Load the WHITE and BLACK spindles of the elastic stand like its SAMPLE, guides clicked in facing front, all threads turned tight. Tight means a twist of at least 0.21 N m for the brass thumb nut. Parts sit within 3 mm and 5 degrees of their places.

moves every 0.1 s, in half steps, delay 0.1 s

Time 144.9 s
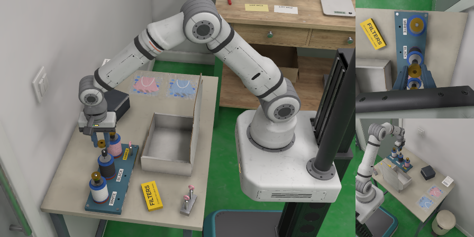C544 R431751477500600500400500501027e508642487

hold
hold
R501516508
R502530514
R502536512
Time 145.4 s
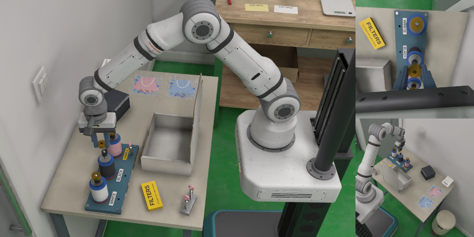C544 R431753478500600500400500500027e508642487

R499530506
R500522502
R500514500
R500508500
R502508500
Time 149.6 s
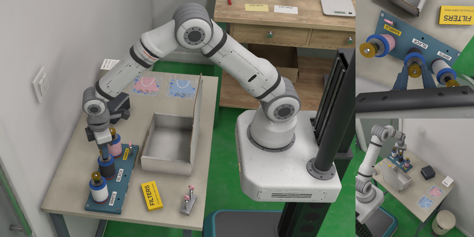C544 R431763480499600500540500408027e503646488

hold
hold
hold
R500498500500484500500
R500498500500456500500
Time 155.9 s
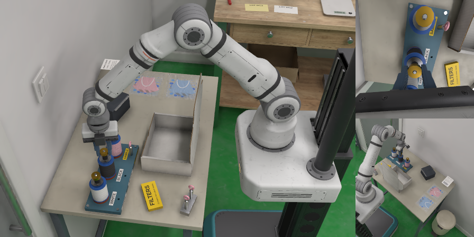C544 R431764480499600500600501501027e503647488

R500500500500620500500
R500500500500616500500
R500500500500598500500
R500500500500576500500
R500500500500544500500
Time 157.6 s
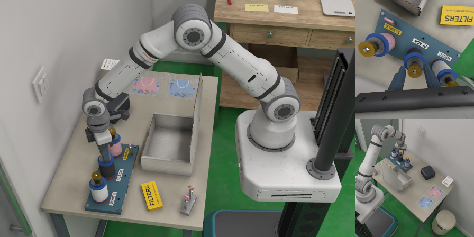C544 R431764480500600500545500411039e503647488

R502498500500400500500
R502498500500388500500
R500500500500382500500
R500500500500380500500
R500500500500380498500
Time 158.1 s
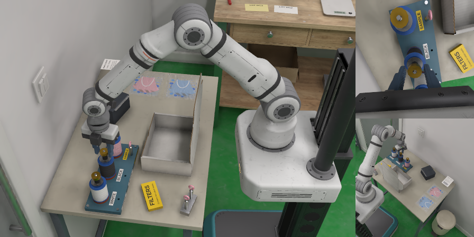C544 R431764480499600500598501481039e503647488

R500500500500380498500
R500500500500382500500
R500500500500382500500
R502498500500380500500
R500500500500380500500
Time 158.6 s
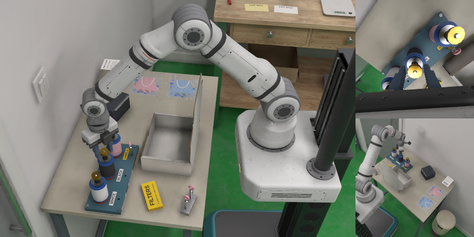C544 R431764480500600500566500575039e503647488

R500500500500382500500
R500500500500382498500
R500498500500380498500
R500500500500380500500
R500500500498380500500
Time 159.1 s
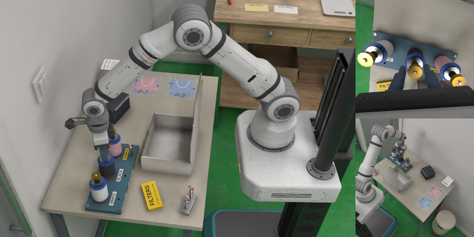C544 R431764480500600500468500595039e503647488

R502500500500382500500
R500500502500382500500
R500498500500380500500
R500498500500380500500
R502500500500382500500
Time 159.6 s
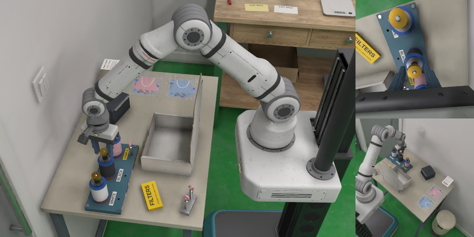C544 R431764480500600500402500520039e503647488

R502500500500382500500
R500500500500380500500
R500498500500380500500
R500500500500392500500
R500500500500412500500
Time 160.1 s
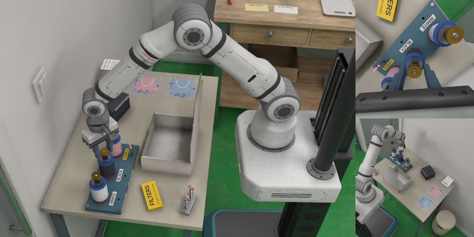C544 R431764480500600500433500426039e503647488

R500500500500442500480
R500498500500472500500
hold
hold
hold
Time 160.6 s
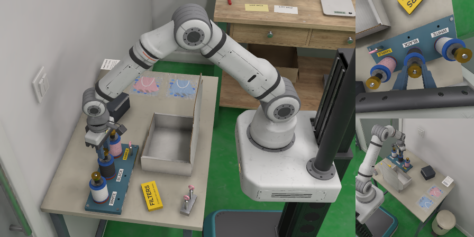C544 R431764480500600500462500407027e503647488

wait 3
R500500500500530500500
R500500500500562500500
R500500500500592500500
R500500500500608500500
R500500500500618500500
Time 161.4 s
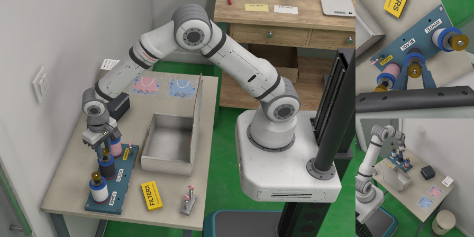C544 R431764480500600500431500427027e503647488

R500500500500620500500
R500500500500620500500
R500500500500618500500
R500500500500618500500
R500500500500620500500
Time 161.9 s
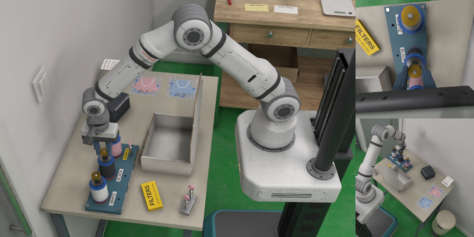C544 R431764480500600500402500522027e503647488

R500500500500620500500
R500500500502620500500
R500500500502618500500
R500500500500618500500
R500500500500620500500
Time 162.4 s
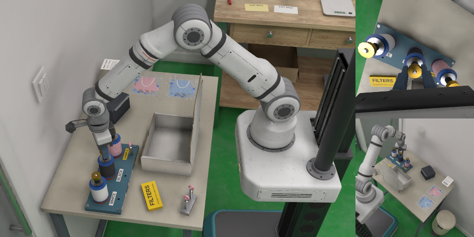C544 R431764480500600500469500595027e503647488

R500500500502620500500
R500500500502620500500
R500500500502618500500
R500500500502618500500
R500500500502618500500
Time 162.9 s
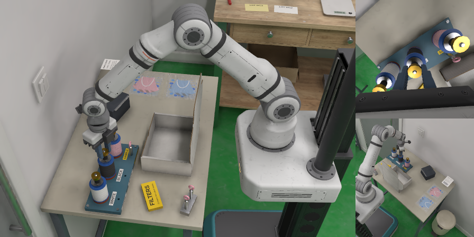C544 R431764480500600500567500575027e503647488

R500500500502620500500
R500500500502620500500
R500500500500620500500
R500500500500618500500
R500500500500618500500
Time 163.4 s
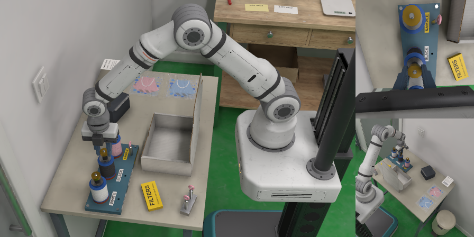C544 R431764480500600500598500480027e503647488

R500500500500616500500
R500500500500600500500
R500500500500576500500
R500500500500542500500
R500500500500516500500
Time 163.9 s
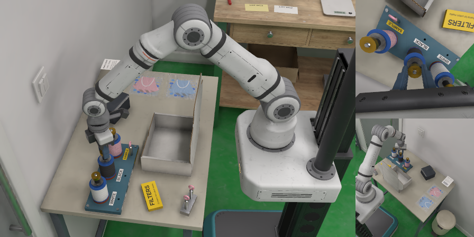C544 R431764480500600500546500411027e503647488

hold
hold
R500500500500500500512
hold
hold
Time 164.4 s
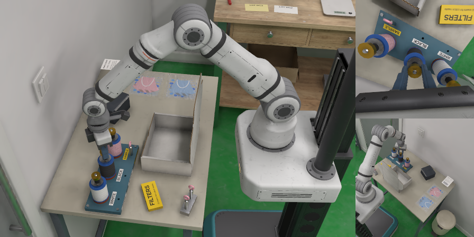C544 R431764480500600500539500408032e503647488

hold
R500500500500496500500
R500500500500470500500
R500500500500440500500
R502500500500410500500
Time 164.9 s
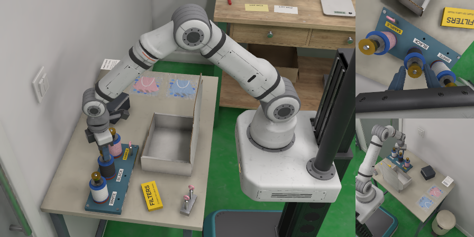C544 R431764480500600500551500414039e503647488

R502500500500392500500
R500498500500382500500
R500498500500380500500
R500498500500380500500
R500500500500382500500
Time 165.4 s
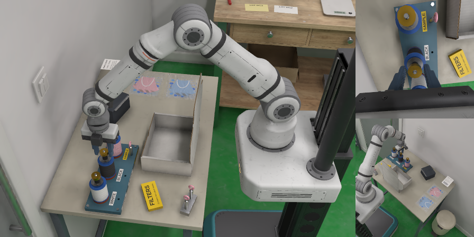C544 R431764480499600500600501493039e503647488

R500500500500382500500
R500500500500380498500
R502500500500380498500
R500500500500382500500
R500500500500382500500
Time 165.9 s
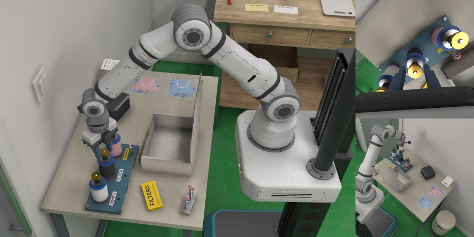C544 R431764480500600500557500582039e503647488

R500498500500380500500
R500500500500380500500
R502500500500380500500
R502500500500382500500
R500498500500382500500
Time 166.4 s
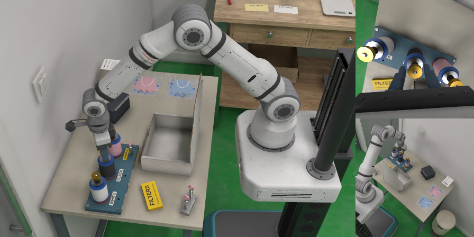C544 R431765480500600500458500591039e503647488

R500498500500382498500
R500500502500380498500
R500500500500380500500
R500500500498380500500
R500498500500382500500
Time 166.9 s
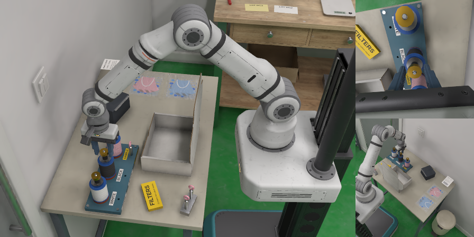C544 R431764480500600500400500509039e503647488

R500500500500382500500
R500500500500380500500
R502500500500384500500
R502500500500402500500
R500500500498426500480
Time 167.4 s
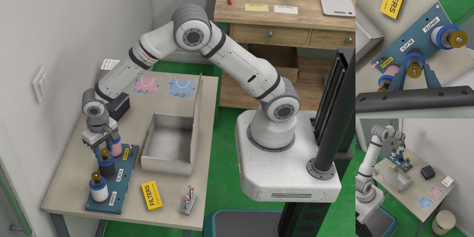C544 R431764480500600500440500420039e503647488

R500500500498458500500
R500500502500484500500
hold
R500498500500500500500
hold
hold
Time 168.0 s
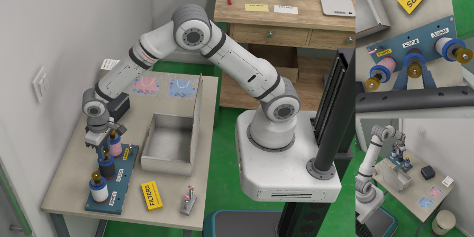C544 R431765480500600500463500407027e503647488

hold
hold
hold
hold
R500496500500500500490
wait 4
R500496500500530500500
R500496500500562500500
R500496500500592500500
R500496500500608500500
R500496500500618500500
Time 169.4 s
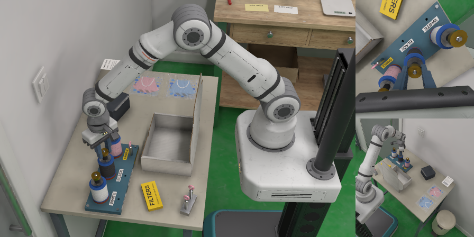C544 R431765480500600500425500434027e503647488

R500496500502620500500
R500496500502620500500
R500496500500620500500
R500496500500620500500
R500496500500618500500
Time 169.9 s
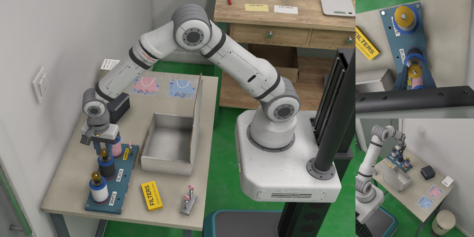C544 R431765480500600500405500532027e503647488

R500496500500618500500
R500496500500620500500
R500496500500620500500
R500496500500620500500
R500496500500620500500
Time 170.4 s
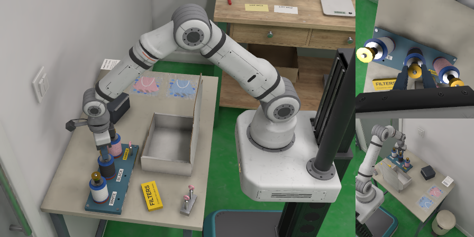C544 R431765480499600500479500598027e503647488

R500496500500620500500
R500498500500620500500
R500498500500620500500
R500498500500618500500
R500498500500618500500
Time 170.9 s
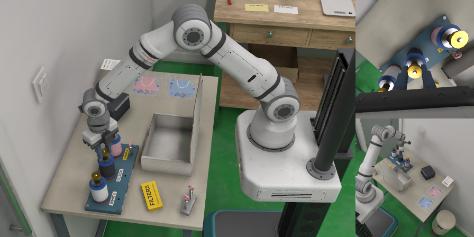C544 R431765480499600500574501567027e503647488

R500498500500620498500
R500498500500620498500
R500498500500620500500
R500498500500620500500
R500498500500620500500
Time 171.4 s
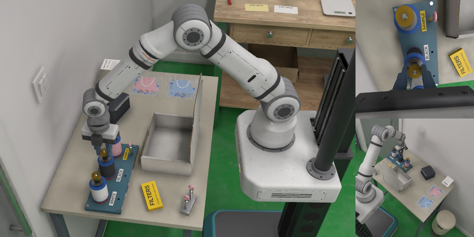C544 R431765480499600500595501470027e503647488

R500498500500616500500
R500498500500598500500
R500498500500574500500
R500496500500542498500
hold
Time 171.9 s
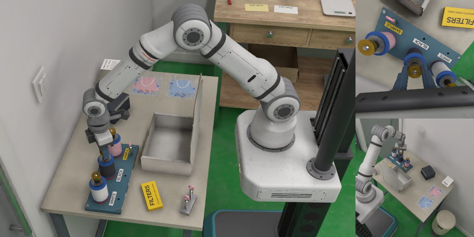C544 R431765480499600500542500409027e503647488

R500496500500504500500
hold
R500496500500500500500
R500496500500498500512
hold
R500496500500500500500
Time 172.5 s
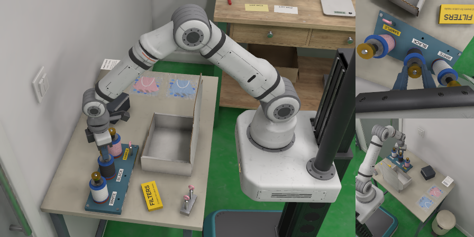C544 R431765480500600500539500408027e503647488

R502500500
R502502500500484500500
R502502500500454500500
R500500500500424500500
R500498500500400500500
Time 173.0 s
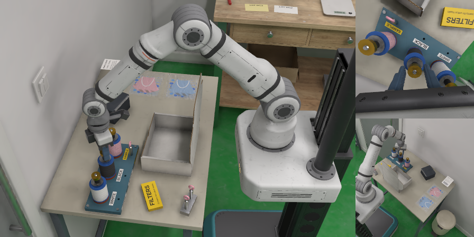C544 R431765480500600500551500414039e503647488

R500500500500386500500
R502500500500382500500
R502500500500382500500
R500498500500380500500
R500498500500380498500
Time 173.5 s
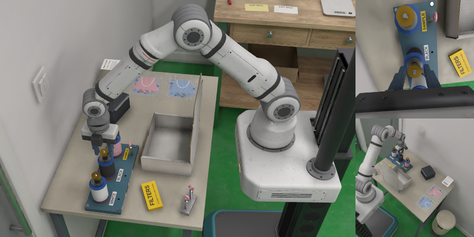C544 R431765480499600500600501491039e503647488

R500500500500380498500
R500500500500382500500
R500500502500382500500
R500498502500382500500
R500500500500380500500
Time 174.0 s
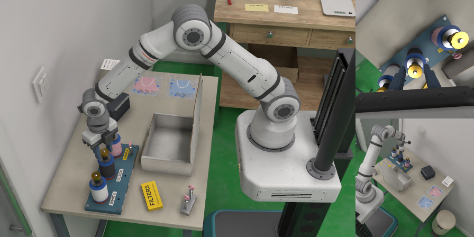C544 R431764480500600500558500582039e503647488

R500500500498380500500
R502500500500380498500
R500500500500382500500
R500500498500382500500
R500498500500380500500
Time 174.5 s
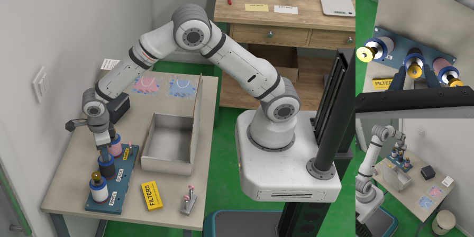C544 R431765480500600500459500591039e503647488

R500498502500380500500
R500500500500380500500
R502500500500382500500
R502500500500382500500
R500498500500382500500
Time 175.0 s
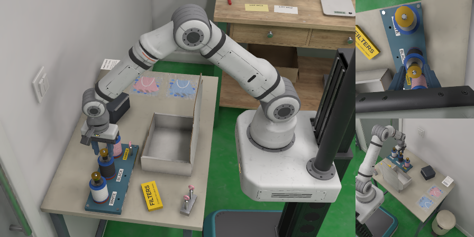C544 R431765480500600500401500510039e503647488

R500500500500380500500
R500500500500380500500
R500500500500392500500
R500498500500412500500
R500500500500442500480
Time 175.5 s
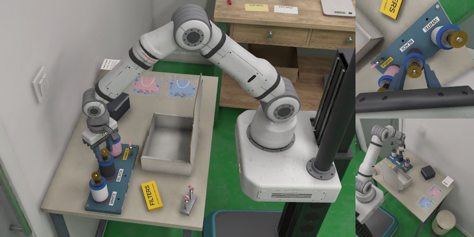C544 R431765480500600500439500421039e503647488

R502500500500472500500
hold
hold
hold
hold
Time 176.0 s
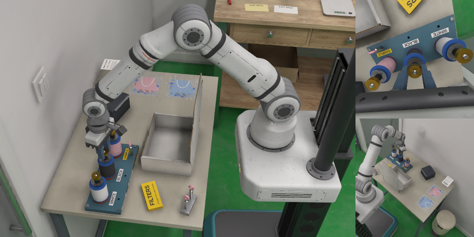C544 R431765480500600500462500407027e503647488

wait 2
R500498500500528500500
R500498500500560500500
R500498500500590500500
R500498500500604500500
R500498500500612500500
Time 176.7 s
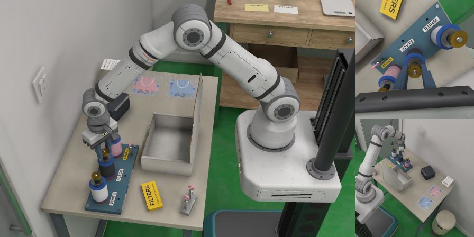C544 R431765480500600500425500433027e503647488

R500498500500614500500
R500498500500616500500
R500498500500616500500
R500498500500614500500
R500498500500614500500
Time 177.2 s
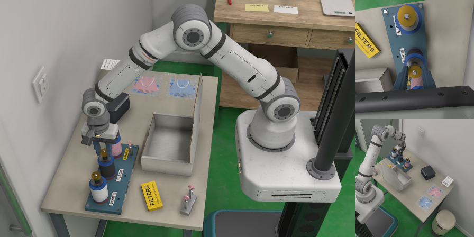C544 R431765480500600500404500527027e503647488

R500498500500614500500
R500498500502614500500
R500498500502614500500
R500498500502616500500
R500500500500616500500
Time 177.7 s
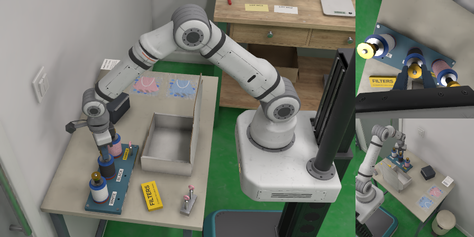C544 R431765480500600500470500595027e502647488

R500500500502614500500
R500500500502614500500
R500500500502608500500
R500500500502580500500
R500498500502548500500
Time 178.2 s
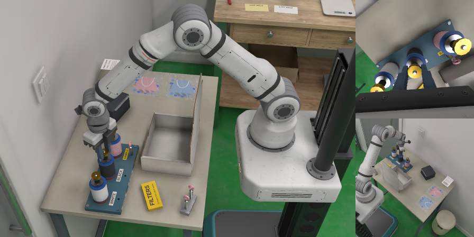C544 R431765480500600500561500579027e502647488

R500498500502530500500
R500498500502526500500
R500498500500526500500
R500498500500526500500
R500498500500526500500
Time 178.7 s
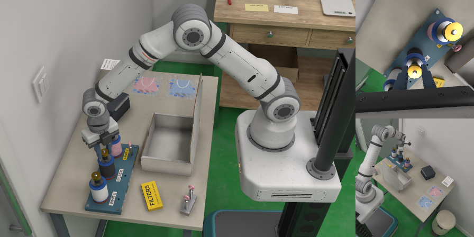C544 R431765480500600500581500559027e503647488

R500498500500526500500
R500498500500524500500
R500498500500524500500
R500498500500526500500
R500498500500526500500
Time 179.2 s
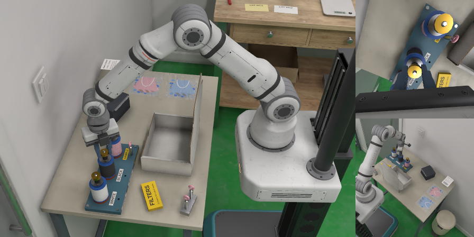C544 R431765480500600500591500540027e503647488

R500498500502526500500
R500498500502526500500
R500498500500520500500
R500498500500514500500
R500500500500498500500
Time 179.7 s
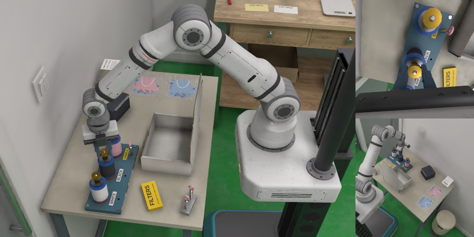C544 R431765480500600500597500522027e503647488

hold
hold
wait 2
R500500500500504500500
R500500500500510500500
R500500500500510500500
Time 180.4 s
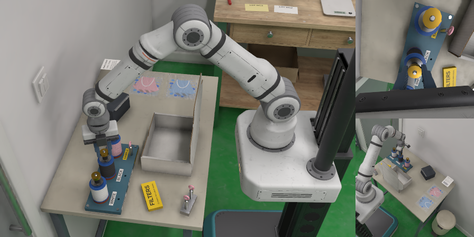C544 R431765480500600500598500522027e502647488

hold
hold
R500500500500504500512
hold
hold
hold
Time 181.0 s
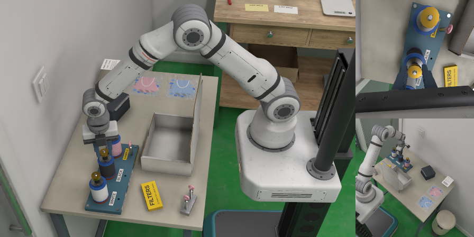C544 R431765480500600500598500519034e502647488

hold
hold
R502480500
R504462497500500500490
R517448492500496500500
R536450479500494500500
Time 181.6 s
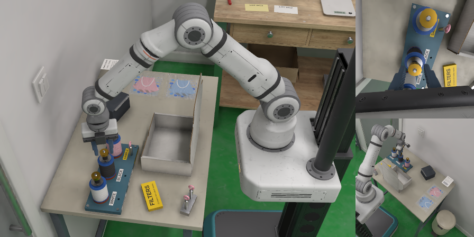C544 R431761480500600500598500518039e504645488

R569458458500488500500
R598470436500484500500
R617482424500478500500
R619490422500476498500
R619500426500472498500
